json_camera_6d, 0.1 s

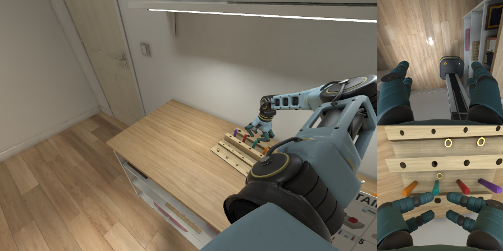R 359 66 768, 2 74 68, -66 -50 56, 19, tips 19 -17 110, 19 18 109, -19 18 109, -19 -18 109. L -477 167 254, 0 75 66, 70 -47 54, 112, tips 19 66 131, 19 -66 131, -19 -66 131, -19 66 131. Base. Head -46 41. Camera 634, 0 -75 -66
{"right": {"position": [0.359, 0.066, 0.768], "rotation": [-0.751, 0.460, -0.474, -0.660, -0.496, 0.564], "gripper": 0.019, "thumb": [0.019, -0.017, 0.110], "index": [0.019, 0.018, 0.109], "middle": [-0.019, 0.018, 0.109], "ring": [-0.019, -0.018, 0.109]}, "left": {"position": [-0.477, 0.167, 0.254], "rotation": [-0.717, -0.460, 0.524, 0.698, -0.473, 0.538], "gripper": 0.112, "thumb": [0.019, 0.066, 0.131], "index": [0.019, -0.066, 0.131], "middle": [-0.019, -0.066, 0.131], "ring": [-0.019, 0.066, 0.131]}, "base": [0.000, 0.000, 0.000], "head": [-0.799, 0.721]}

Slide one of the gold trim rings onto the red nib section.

{"right": {"position": [0.350, 0.079, 0.767], "rotation": [-0.757, 0.459, -0.465, -0.653, -0.499, 0.570], "gripper": 0.019, "thumb": [0.019, -0.017, 0.110], "index": [0.019, 0.019, 0.109], "middle": [-0.019, 0.018, 0.109], "ring": [-0.019, -0.017, 0.109]}, "left": {"position": [-0.477, 0.167, 0.254], "rotation": [-0.717, -0.459, 0.525, 0.697, -0.473, 0.538], "gripper": 0.112, "thumb": [0.019, 0.066, 0.131], "index": [0.019, -0.066, 0.131], "middle": [-0.019, -0.066, 0.131], "ring": [-0.019, 0.066, 0.131]}, "base": [0.000, 0.000, 0.000], "head": [-0.797, 0.721]}
